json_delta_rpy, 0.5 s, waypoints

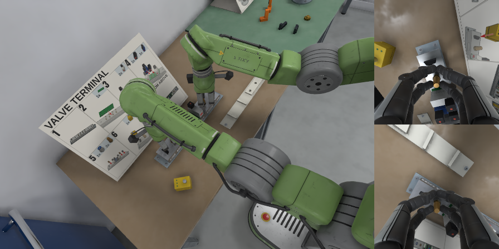R 540 2 63, 0 0 -100, -57 82 0, 0, tips 18 -6 145, 18 6 145, -18 13 147, -18 -13 147. L 557 212 63, -1 0 -100, 95 -32 -1, 0, tips 19 6 146, 18 -7 146, -18 -13 146, -18 13 146. Base. Camera 228 330 699, 42 -28 -86, -77 -61 -18

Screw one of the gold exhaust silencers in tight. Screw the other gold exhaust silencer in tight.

{"right": {"position": {"x": -2.9, "y": 7.7, "z": -0.1}, "rotation": {"roll": 0.0, "pitch": 0.2, "yaw": -25.9}, "thumb": {"thumb_x": 0.9, "thumb_y": 2.7, "thumb_z": -2.7}, "index": {"index_x": 0.0, "index_y": -5.3, "index_z": -2.7}, "middle": {"middle_x": 0.0, "middle_y": -11.3, "middle_z": -4.6}, "ring": {"ring_x": 0.0, "ring_y": 10.9, "ring_z": -4.6}}, "left": {"position": {"x": 6.9, "y": -3.0, "z": -0.2}, "rotation": {"roll": -0.1, "pitch": -0.1, "yaw": -25.6}, "thumb": {"thumb_x": 0.0, "thumb_y": -3.0, "thumb_z": 0.0}, "index": {"index_x": 0.0, "index_y": 2.1, "index_z": -1.8}, "middle": {"middle_x": 0.0, "middle_y": 6.0, "middle_z": -2.1}, "ring": {"ring_x": 0.0, "ring_y": -5.1, "ring_z": -1.8}}, "base": {"forward": 0.1, "left": 0.1, "turn_left": 0.0}}
